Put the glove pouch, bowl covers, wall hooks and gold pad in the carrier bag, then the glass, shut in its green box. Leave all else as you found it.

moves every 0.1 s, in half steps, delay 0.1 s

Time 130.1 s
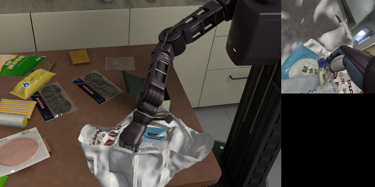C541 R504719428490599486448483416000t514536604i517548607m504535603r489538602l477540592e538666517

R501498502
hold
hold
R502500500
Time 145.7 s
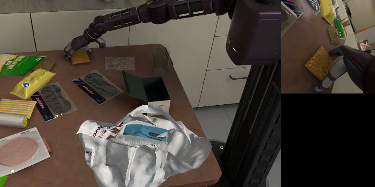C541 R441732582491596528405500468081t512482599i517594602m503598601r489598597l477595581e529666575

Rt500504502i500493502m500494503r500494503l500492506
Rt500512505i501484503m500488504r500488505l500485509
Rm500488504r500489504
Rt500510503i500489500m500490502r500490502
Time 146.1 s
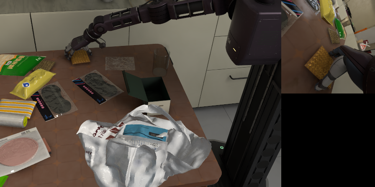C541 R441731582491596528405500468081t512489602i517582606m503589604r489590601l477584588e529666575

Rt500508502i500489500m500487501r500487500
Ri500488500m500488500r500488500l500489502
Rt501506500i500488500m500488500r500488500l500482502
Rt501512500i500488500m500488500r500487500l500484501
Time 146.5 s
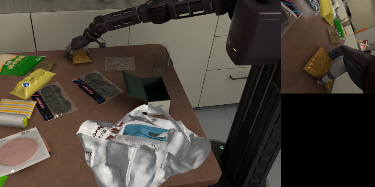C541 R441731582490596528405500468066t512495604i517572605m503575605r489575602l477573591e529666575

Rt500512500i500488500m500488500r500488500l500488500
Rt500501501i500488500m500487500r500488500l500495500
Rt500505501i500499500m500499500r500494500l500501500
Rt501513500i500498499m500499499r500495500l500501500
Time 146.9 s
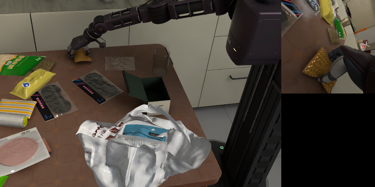C541 R441731582491596528405500468051t512497604i517561606m503561606r489562602l477559592e529666575

Rt501520500i500496499m500499499l500501500
Rt501519499i500494499
Rt500516498i500492499m500495499r500495500l500497500
Rt500514498i500490499m500493499r500492500l500493500
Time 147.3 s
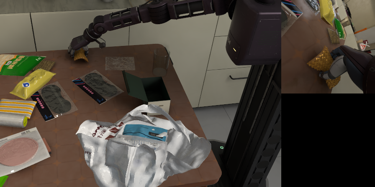C541 R441731582491596528405500468032t514515605i517558605m503561605r489560603l477560592e529666575

Rt500511498i500491499m500492499r500491499l500493500
Rt500510498i500492499m500493500r500492499l500493500
Rt500509498i500493499m501494500r501493499l500494500
Ri500494499m501495500r501494500l500495500
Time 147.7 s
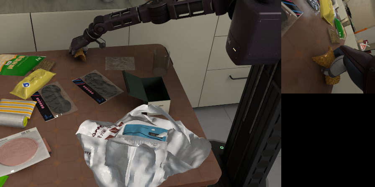C541 R441731582491596528405500468013t514525603i517549604m503551604r489551602l477552592e529666575

Rt499507498i500494499m500496499r500494500l500495500
Rt499501500i500497500m500498500r500494500l500496500
Rt499496501i501500501m500499501l500496500
Rt499498501i501500501m500499501r500496499
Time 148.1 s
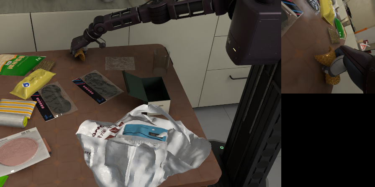C541 R441731582491596528405500468007t514527603i517545604m504547604r489545603l477546592e529666575

Rr500496499l500498500
Rt499502500i500499500m500499500l500498500
Ri500499500
Rt499502500
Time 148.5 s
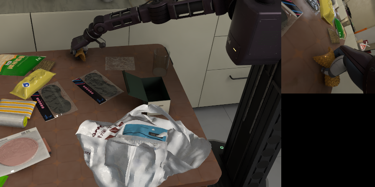C541 R441731582491596528405500468011t514522604i518545604m504546605r489543603l476543592e529666575

Rt499502500r501498500
hold
Rr500497499l500499500
Ri500500501
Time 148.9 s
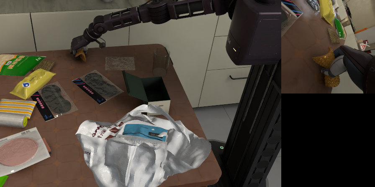C541 R441731582491596528405500468012t513521605i518544605m504546605r489542603l477542592e529666575

hold
Rm500499500
hold
Rl500499500
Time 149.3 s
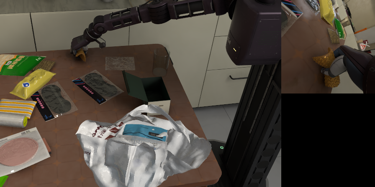C541 R441731582491596528405500468011t513521605i517544605m504545605r489541602l477541592e529666575

R502498499m500499500r501498500
R502494499
R502486499i500499500
R502470499
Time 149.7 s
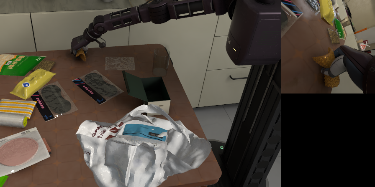C541 R441731582491596528405500468011t513521605i518545606m504544605r489541603l477541592e529666577

R502454499r500498499e505468545
R502440499
R502430499
R504422499t499504500
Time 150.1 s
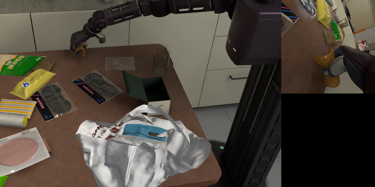C541 R441722582491596528405500468011t513521605i518544606m504544605r489540603l477540592e530659585

R504420499
R502424499m500499500r501498499l500499500
R502434499t500504499
R502450499
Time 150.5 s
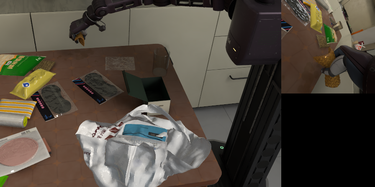C541 R441707582491596528405500468010t513521605i518544606m504544605r489540603l476540592e531652591

R502466499t499504499i500498499m500499500
hold
Ri500498500
R502498499
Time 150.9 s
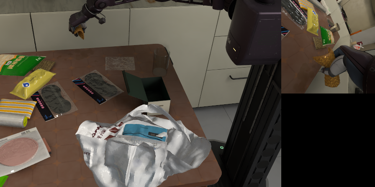C541 R441702582491596528405500468008t513522605i518543605m504543605r489540602l477540592e531650592

hold
hold
hold
hold
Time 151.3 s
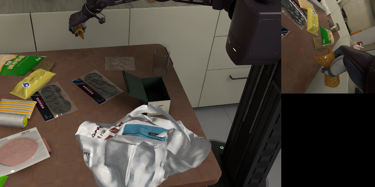C541 R441702582491596528405500468008t513522605i518543606m504543605r489540602l477540592e531650592

R503496497
hold
hold
hold
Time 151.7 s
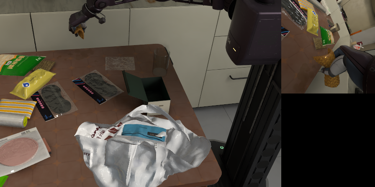C541 R441701582491596528405500468008t513522605i518543606m504543605r489540602l477540592e531649592

hold
hold
hold
hold
